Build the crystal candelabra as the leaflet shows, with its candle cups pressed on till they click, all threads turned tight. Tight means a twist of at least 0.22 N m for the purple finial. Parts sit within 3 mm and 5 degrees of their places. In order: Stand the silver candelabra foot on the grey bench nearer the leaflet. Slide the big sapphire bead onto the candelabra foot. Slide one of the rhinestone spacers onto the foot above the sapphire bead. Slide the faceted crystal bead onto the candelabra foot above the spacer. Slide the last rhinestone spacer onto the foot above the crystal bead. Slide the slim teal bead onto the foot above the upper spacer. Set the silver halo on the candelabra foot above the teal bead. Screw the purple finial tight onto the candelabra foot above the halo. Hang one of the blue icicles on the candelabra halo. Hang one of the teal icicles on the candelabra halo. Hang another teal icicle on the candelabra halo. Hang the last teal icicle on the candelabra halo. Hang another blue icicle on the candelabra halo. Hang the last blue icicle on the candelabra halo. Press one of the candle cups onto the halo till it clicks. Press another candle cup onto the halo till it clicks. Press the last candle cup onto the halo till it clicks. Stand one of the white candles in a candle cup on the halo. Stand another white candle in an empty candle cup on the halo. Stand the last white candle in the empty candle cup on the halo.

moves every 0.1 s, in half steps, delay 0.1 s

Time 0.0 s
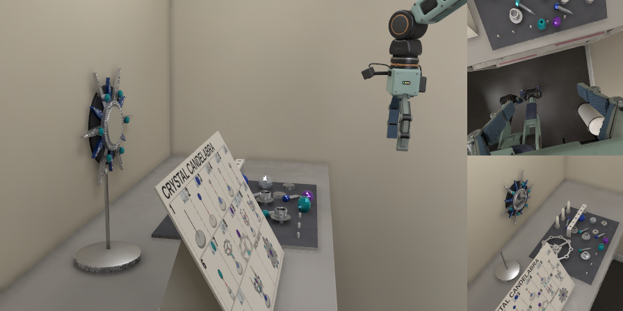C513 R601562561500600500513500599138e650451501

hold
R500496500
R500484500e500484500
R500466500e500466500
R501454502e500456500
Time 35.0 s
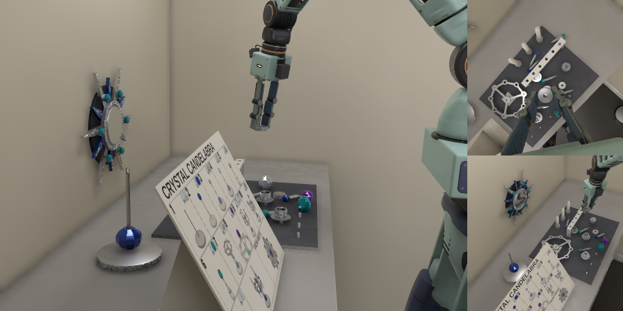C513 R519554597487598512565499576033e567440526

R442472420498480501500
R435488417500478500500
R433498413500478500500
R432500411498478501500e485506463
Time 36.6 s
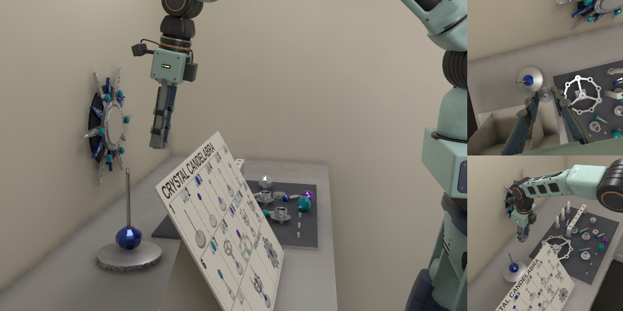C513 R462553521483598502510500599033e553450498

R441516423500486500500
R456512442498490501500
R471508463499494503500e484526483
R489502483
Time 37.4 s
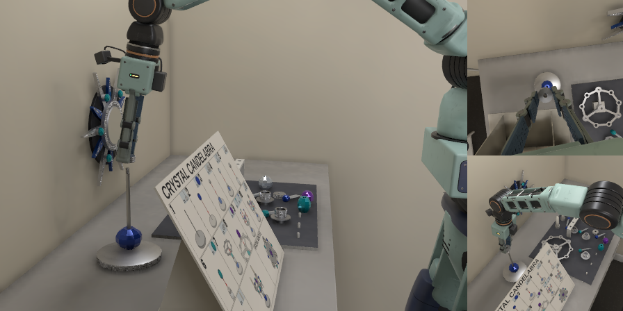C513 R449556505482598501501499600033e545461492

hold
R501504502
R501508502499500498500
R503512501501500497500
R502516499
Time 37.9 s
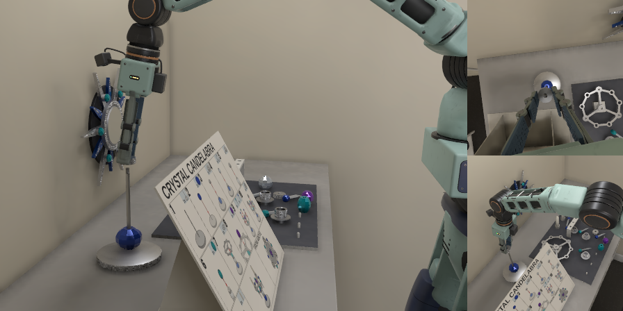C513 R449557505482598501501500600033e545462492

R502522499
R500528500
R498540501
R500554500
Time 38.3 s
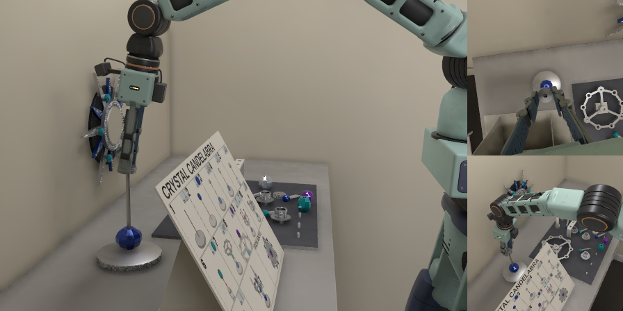C513 R450563505483599501501499600033e544464492

R500570500
R500576500
R500580500
R500574500
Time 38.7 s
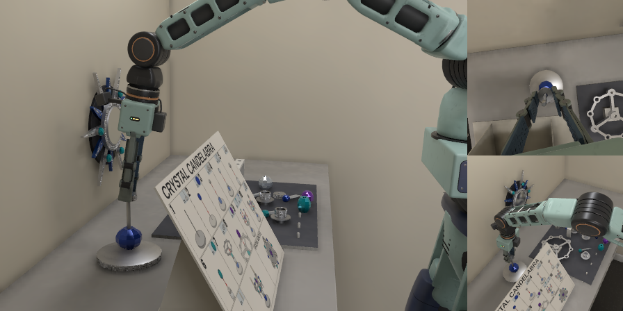C513 R450578505483599501501499600033e540470492

R500562500
R500546500
R500528500
R500514500
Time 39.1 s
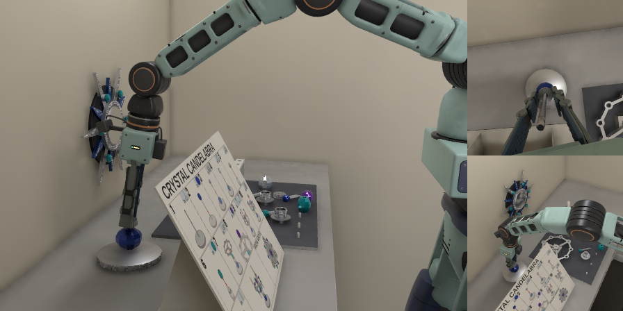C513 R450591505483599501501499600033e537477492

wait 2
R500502500
hold
R500502500499500498517
hold
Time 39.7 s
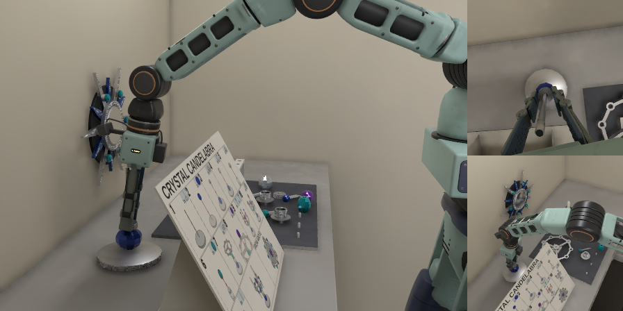C513 R450592505483599501501499600033e537478492

R501500502500500500500
R505490502
R515482499
R531468499
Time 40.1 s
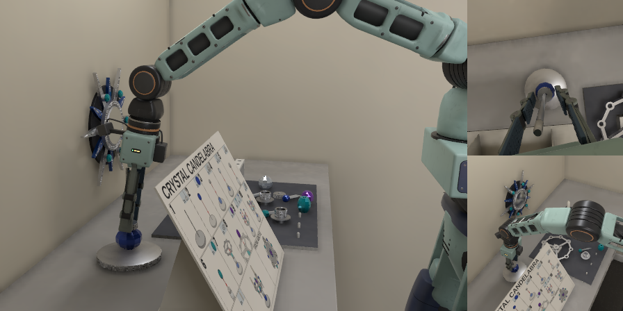C513 R450591505483599501501499600050e537477493

R547454502
R558446510500502500500
R560448523500504500500e543432495
R557458547501510497500
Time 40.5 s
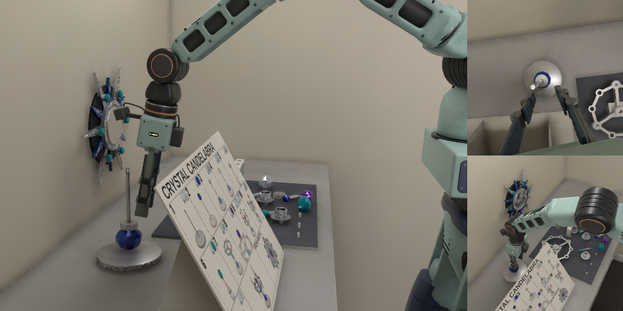C513 R460582506482598501501499600050e544464492

R551470570501516497503
R550478589501520497500
R550482594502522499500
R549482592502524499500
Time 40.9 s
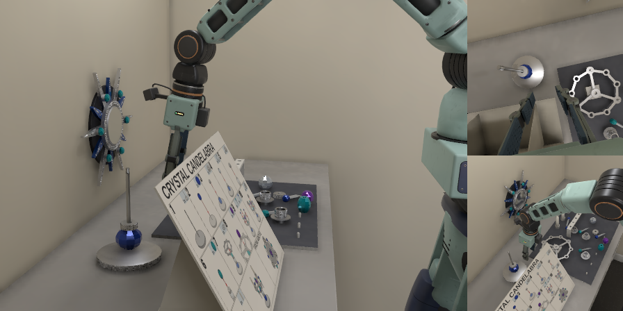C513 R472574520483599503512499599053e551453495

R549482592500524500500
R550486594501524502500
R547490593503524501503
R547494593502524499500
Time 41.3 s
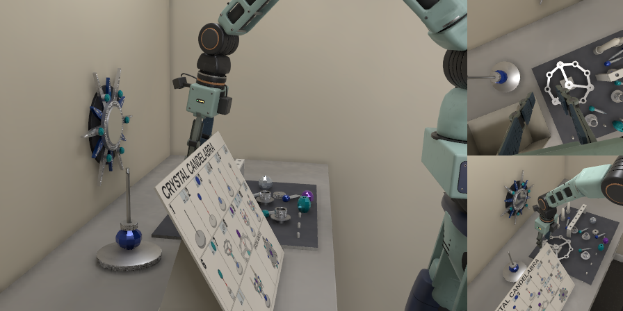C513 R483571540483598507530499595053e555447503

R550500594500524500503
R550500594501524502500e505494531
R549500592504526503500
R547500593504526503500
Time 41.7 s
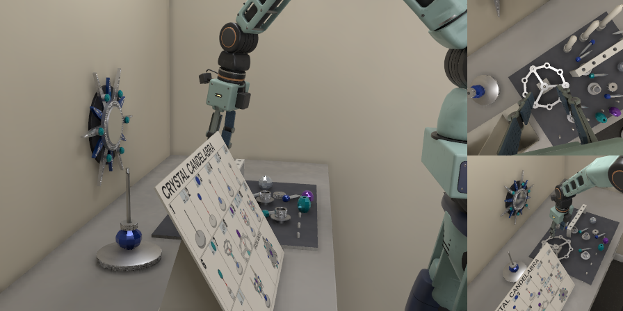C513 R494570561484598510547499588057e557445511

R549500596502526504500
R549502592502524504500
R549508592504524503503
R548522590503524501500
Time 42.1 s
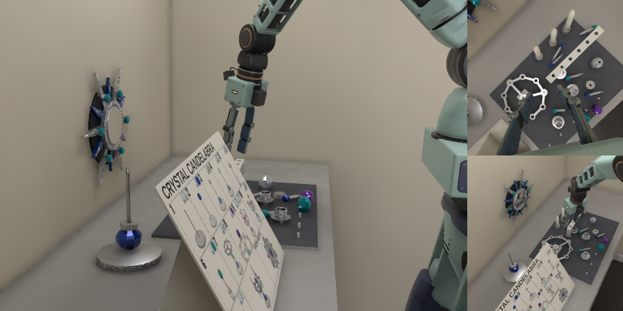C513 R505570582484597515563499577057e559445520

R543534586501524502500
R544546583501524502500
R542550579500522500500
R543554581502520499500e483546554
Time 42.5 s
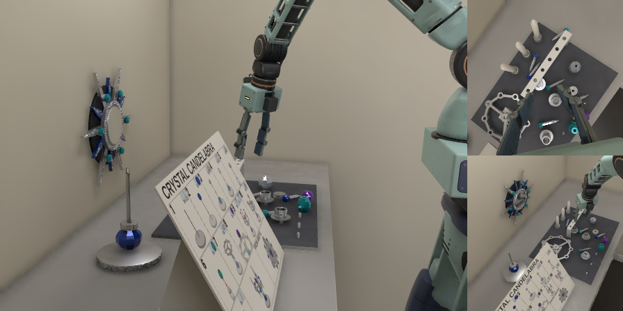C513 R515577601486597519577499564060e557450531

R543554581503520501500e489546556
R541552578502520504500e497544558
R539546572502518504500
R528534553503514501500
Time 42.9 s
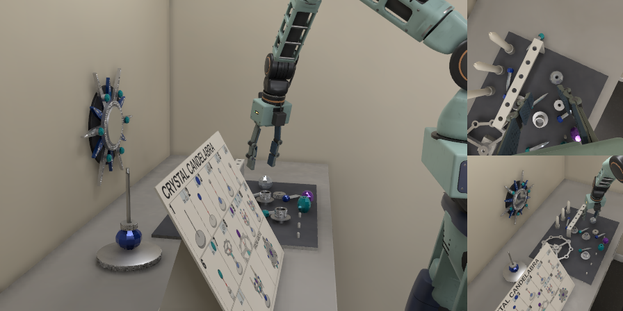C513 R524589618488597521586499552060e555460544

R518522534503508501500
R508510514501504502500
hold
R500500500
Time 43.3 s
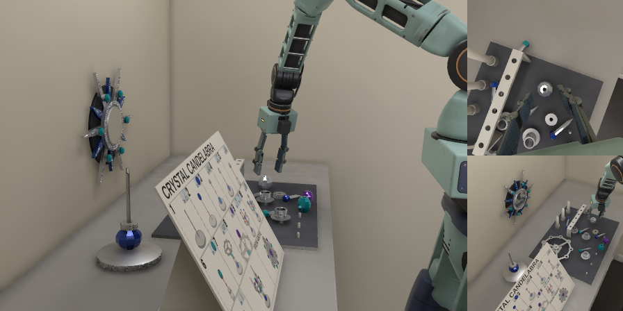C513 R529595627489597523589500545060e555465551

hold
R498502501
R497514504
R496528505502500499500
R495542507
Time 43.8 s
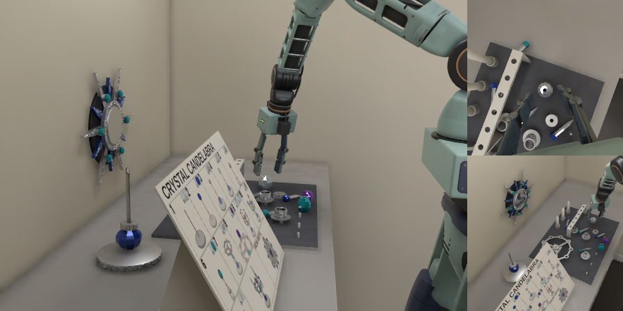C513 R529596627489597523589500545060e555466551

R493546508
R494536510501500502500
R497522506
hold
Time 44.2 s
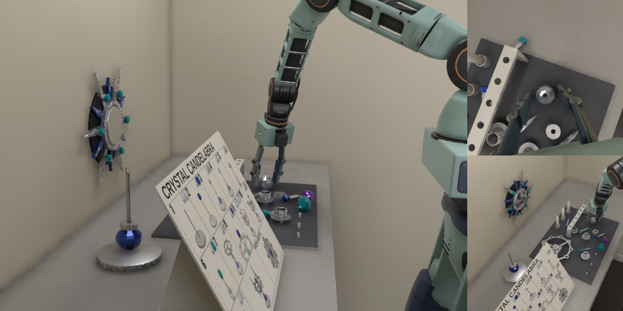C513 R527605629489597523589499545060e553473555

R500502500
hold
R500500500500500500477
hold
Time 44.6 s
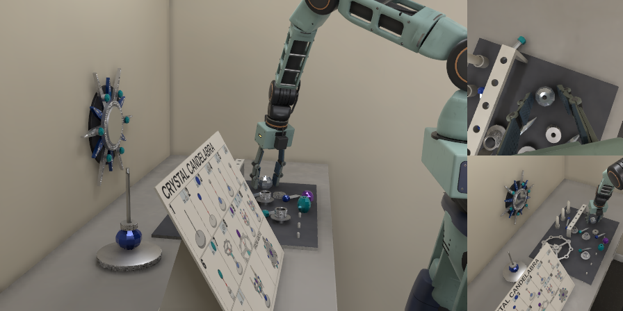C513 R527606629489596524589499545060e554474555

hold
hold
hold
hold
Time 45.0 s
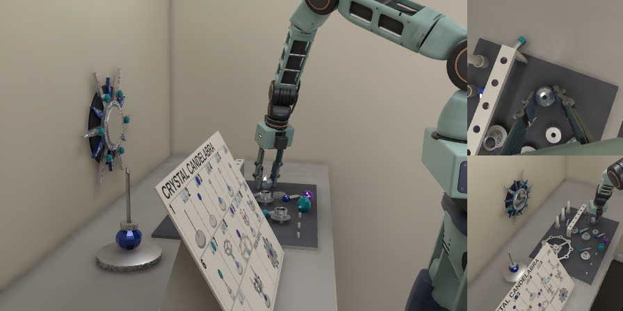C513 R527606629489597524589499545041e554474555

R499498498500500500495
R499490498
R500480500
R501464502
R501454502
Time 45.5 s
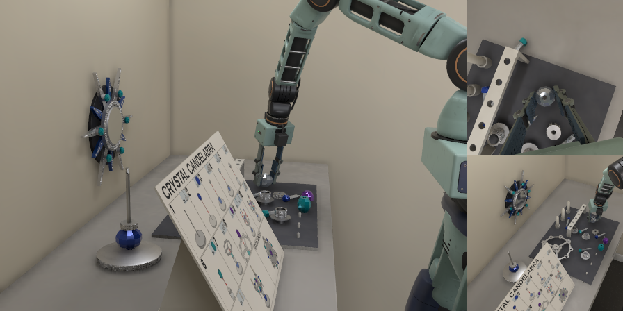C513 R527603629489596524589499545040e554472555

R500458500
R500470500
R500484500
hold
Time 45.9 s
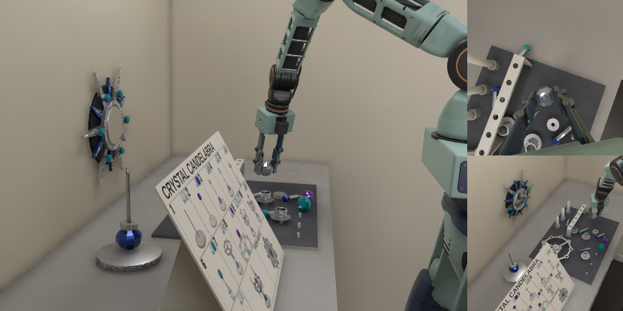C513 R527595629489596524589499545040e555467552

hold
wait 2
R500498484499498498500
R502494465495496496500
R503488437492492493500
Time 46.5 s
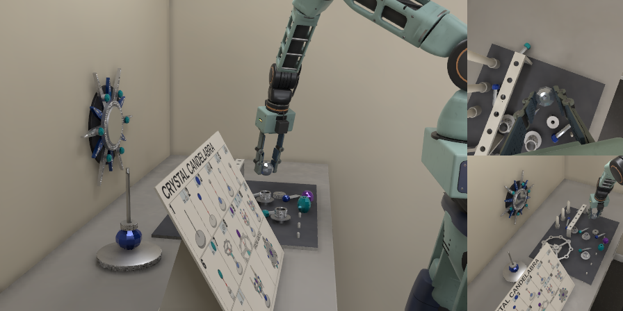C513 R527594627489597523589499546040e555466551

R505484416491486491500
R500482402490484490500
R493478397490482490500e492468438
R477476401491480491500e491472437
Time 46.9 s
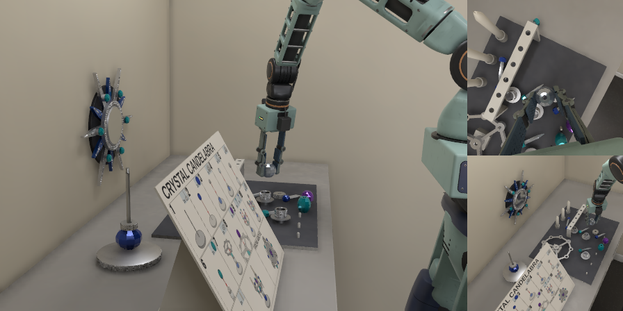C513 R528590608493599515583497555040e555459542

R463474409494478494500e495476439
R450470411495474496500e498478440
R447470413496474497500
R442470413497474499500
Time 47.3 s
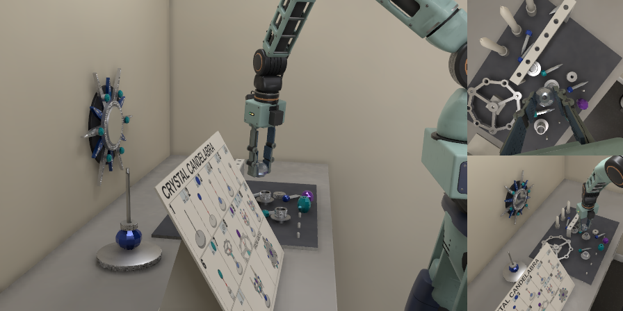C513 R519584588495599511572496570040e554453528

R445472414499476498500
R445470414499474498500
R445470414498474501500
R445470414498474501500
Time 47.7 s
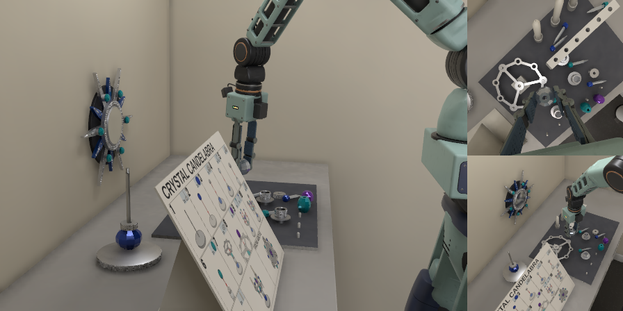C513 R506578568494599509557496582040e554449516

R445470414498476501500
R445470414499476503500
R445470414499476503500
R446470415499476503500e503496460
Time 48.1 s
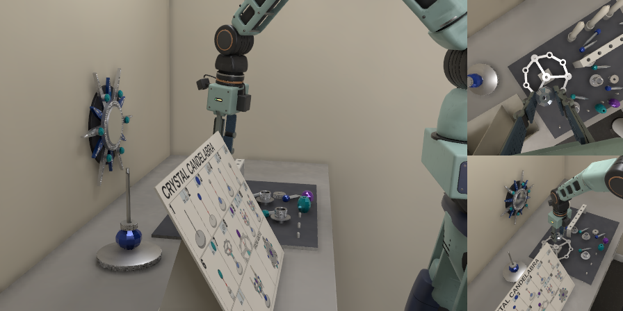C513 R494571549491599507540497592040e556446507

R445470414500476504500
R444470412500476504500
R443470415498478505500
R441472418499480507500
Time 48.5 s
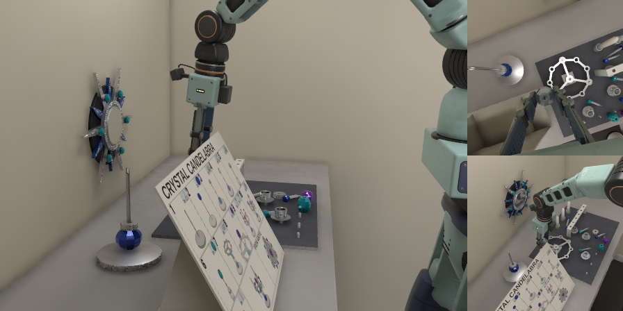C513 R482564530488599506523497597040e557445498

R434474422499480507500
R425478431499482507500
R419482441498484510500
R415482448498486513500
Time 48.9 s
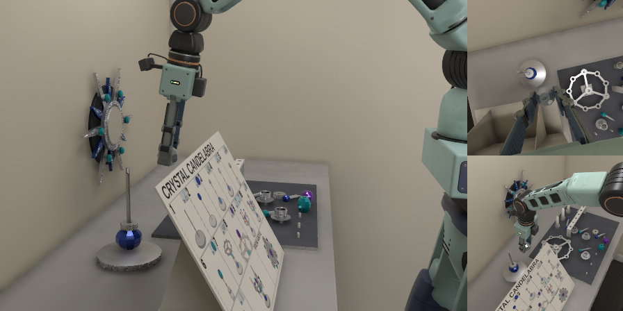C513 R466559514482598503509498600040e555448493

R421482454498488513500
R436488466498492510500
R461494478499496507500
R481496490
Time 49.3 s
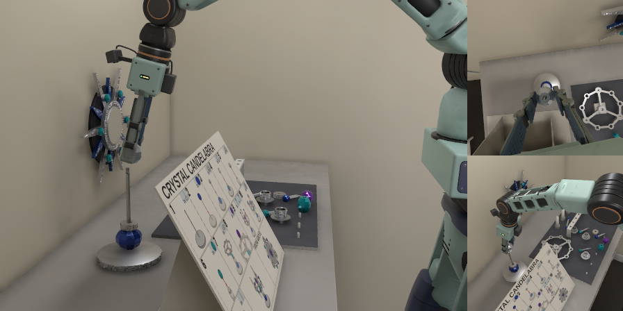C513 R451556505475597501501499600040e549455492

hold
hold
hold
hold
R501502502
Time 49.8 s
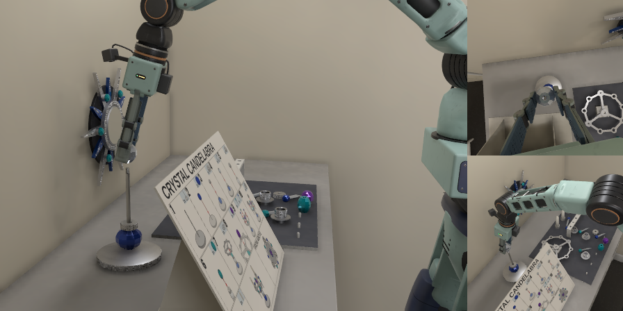C513 R449556504474596501501500600040e549456492

R502506504
R504514503
R504520503
R501526502
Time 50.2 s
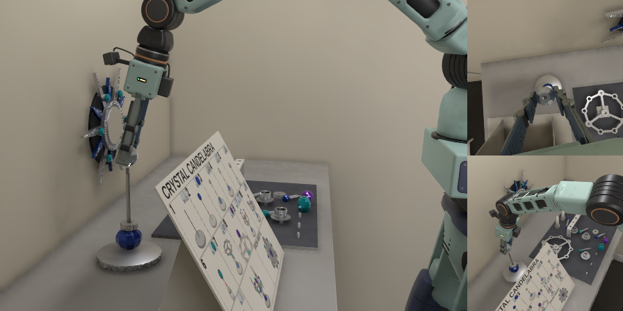C513 R450558505474597501501500600040e549456492

R501538502
R500556500e484524495
R500572500500498500500e479532495
R500580500
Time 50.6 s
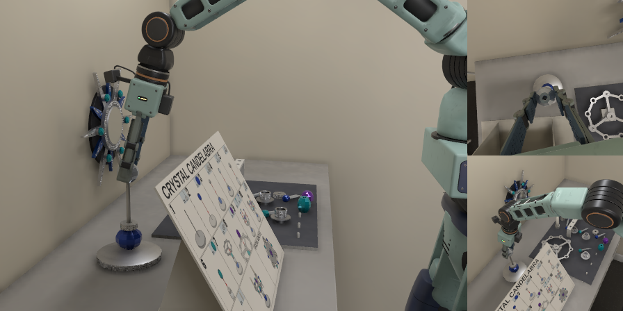C513 R450568505474597500501500600040e546460492

R498580501500500500500
R500568500
R500554500
R500532500
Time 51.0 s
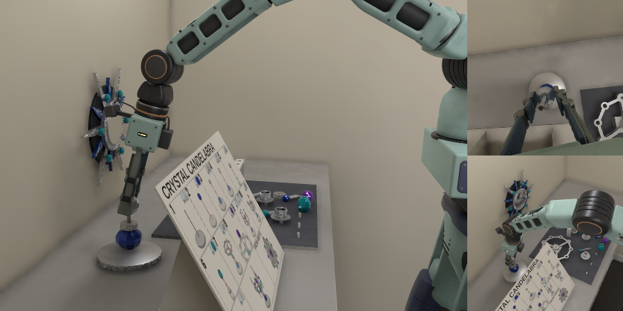C513 R450584505474597501500500600040e541468492

R500516500
hold
hold
hold
R500500500500500500517
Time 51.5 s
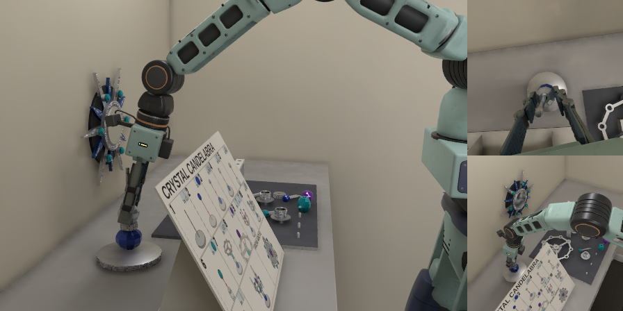C513 R450588505474597500500500600040e540471492

R503498501
R507492501
R516484500
R532470501
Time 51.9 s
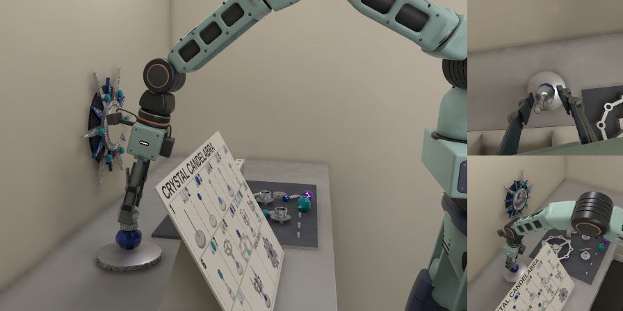C513 R451587505474597500500500600058e540470492

R547454502
R551450516500502500500
R553460535501506497500
R545476564500510496500
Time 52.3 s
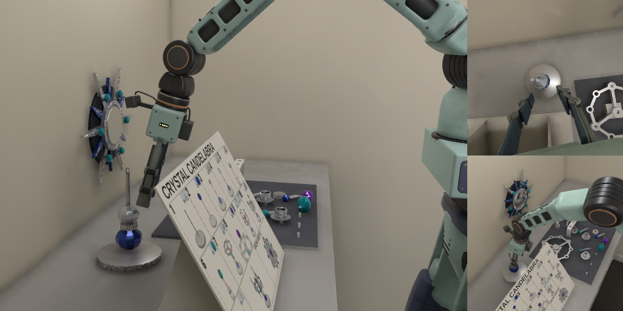C513 R461577507474596501502500600058e547458492

R536488585500514496497
R530498599499518494500
R531500601499520494500e497498533
R535500599500520496500
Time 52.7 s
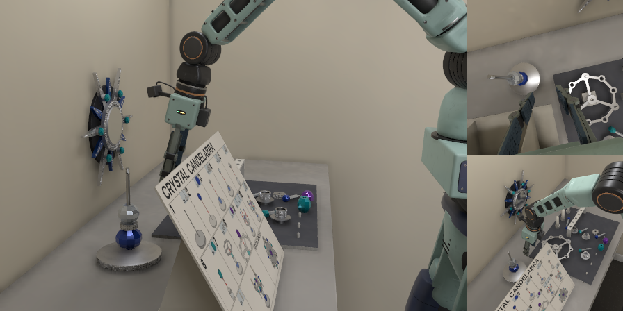C513 R469575526477597503513500599055e550453500

R540500596500518496500
R548500594500518496500
R555500591500520496500
R559500589500520496497
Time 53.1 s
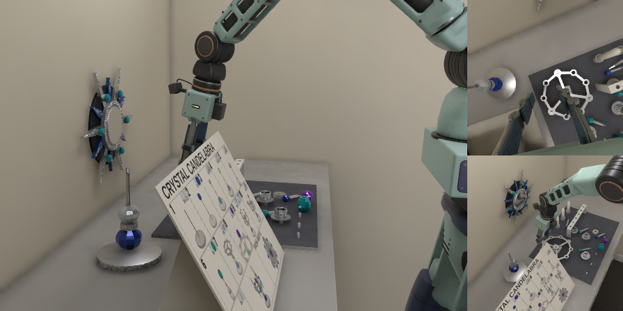C513 R479575547481598505527500596055e551451508

R560500588498520496500
R561502590498520496500
R559500589500520496500
R559500584500520496500
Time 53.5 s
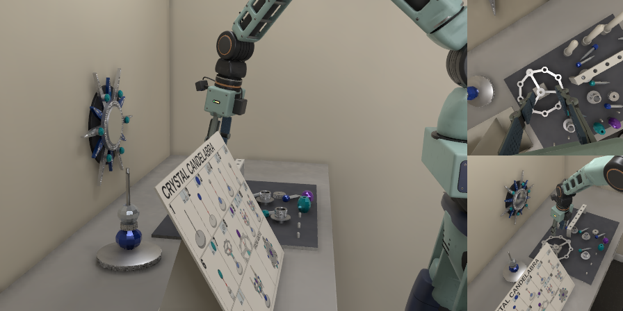C513 R492575567484599507542500591052e554449518

R561504585498520496500e505504536
R566514581498520496500
R569524574498520496500
R571534564498518496500
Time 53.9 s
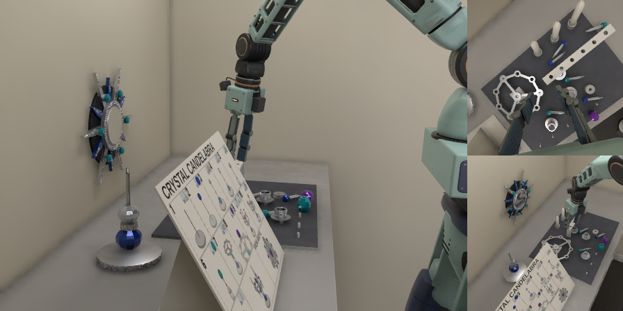C513 R506577585488599508555500583052e555450526

R576542562498518496500
R577546554498518496500
R578546556498520496500
R572544555498518496500
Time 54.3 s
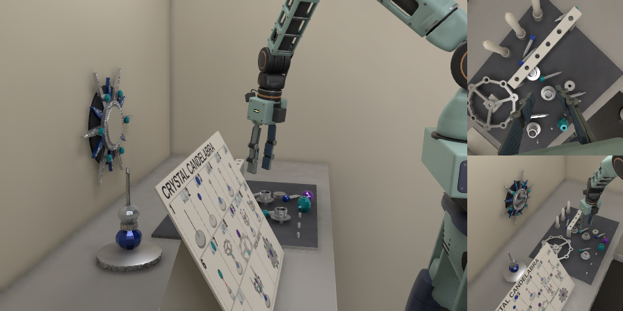C513 R523586598491599507566500575052e557453537

R568542552498516496500
R550530539499512498500
R531518524499510498500
R515508510
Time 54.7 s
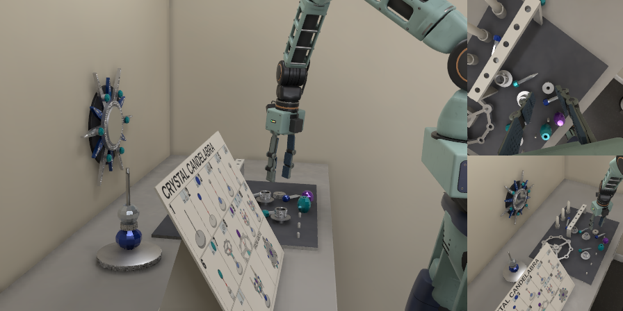C513 R536594608494600506574500567052e559458548

hold
hold
R499500498
R499502498
